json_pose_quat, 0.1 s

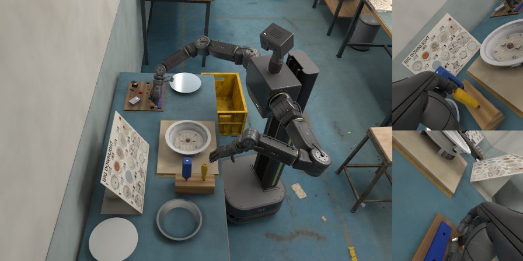R 590 -317 16, 11 3 -99, 38 92 7, 8, tips 15 25 91, 15 55 91, 5 36 63, -8 34 56, -18 33 50. L 419 332 224, 0 0 -100, -91 42 0, 81, tips 13 10 103, 18 -89 104, 3 -90 105, -11 -90 102, -24 -88 86. Base. Camera 847 1166 1410, -22 -64 -74, -96 28 5
{"right": {"position": [0.590, -0.317, 0.016], "rotation": [0.050, 0.193, 0.979, 0.026], "gripper": 0.008, "thumb": [0.015, 0.025, 0.091], "index": [0.015, 0.055, 0.091], "middle": [0.005, 0.036, 0.063], "ring": [-0.008, 0.034, 0.056], "little": [-0.018, 0.033, 0.050]}, "left": {"position": [0.419, 0.332, 0.224], "rotation": [0.001, 0.536, -0.844, 0.000], "gripper": 0.081, "thumb": [0.013, 0.010, 0.103], "index": [0.018, -0.089, 0.104], "middle": [0.003, -0.090, 0.105], "ring": [-0.011, -0.090, 0.102], "little": [-0.024, -0.088, 0.086]}, "base": [0.000, 0.000, 0.000]}

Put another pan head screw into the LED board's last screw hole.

{"right": {"position": [0.597, -0.328, 0.010], "rotation": [0.010, 0.191, 0.981, 0.033], "thumb": [0.015, 0.024, 0.091], "index": [0.015, 0.054, 0.091], "middle": [0.006, 0.036, 0.062]}, "left": {"position": [0.418, 0.332, 0.224]}}
